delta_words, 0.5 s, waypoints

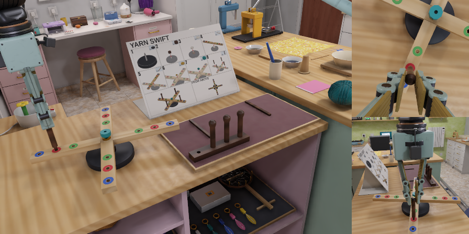R -399 387 735, 2 100 0, 47 -1 -88, 19. Camera 555, -4 49 87, 100 8 0

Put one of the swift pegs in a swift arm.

R left 4 down 21 near 1 tipaway 1 tipright 3 close 10
